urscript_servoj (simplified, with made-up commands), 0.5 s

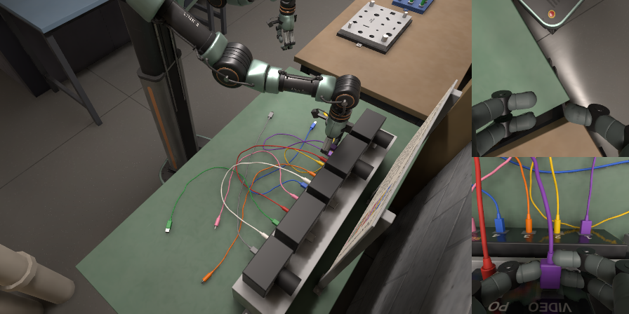R joints 41 -7 51 -6 -89 -73, 631 -175 159, 5 -1 -100, 22 98 0, 11, tips 0 -16 129, 12 10 129, -12 15 131. L joints -14 15 125 15 -110 -41, 331 281 172, 0 0 -100, -64 77 0, 26, tips 0 22 130, 12 -21 130, -12 -21 130. Torso joints 882. Base. Camera 581 -833 954, -23 52 -82, 93 38 -2
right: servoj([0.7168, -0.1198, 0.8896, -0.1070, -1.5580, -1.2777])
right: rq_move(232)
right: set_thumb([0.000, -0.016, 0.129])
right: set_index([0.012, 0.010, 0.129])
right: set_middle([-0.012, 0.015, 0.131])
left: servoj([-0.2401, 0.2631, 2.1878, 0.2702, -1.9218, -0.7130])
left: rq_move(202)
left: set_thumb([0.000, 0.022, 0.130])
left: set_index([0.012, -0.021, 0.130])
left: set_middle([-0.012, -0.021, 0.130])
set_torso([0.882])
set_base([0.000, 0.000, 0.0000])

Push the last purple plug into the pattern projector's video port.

right: servoj([0.8124, -0.1043, 0.7322, -0.0899, -1.4926, -1.2738])
right: rq_move(255)
right: set_thumb([0.000, 0.002, 0.118])
right: set_index([0.012, -0.002, 0.123])
right: set_middle([-0.012, -0.003, 0.122])
left: servoj([-0.2294, 0.2563, 2.1762, 0.2641, -1.9255, -0.7197])
left: set_thumb([0.000, 0.021, 0.130])
left: set_middle([-0.012, -0.022, 0.130])
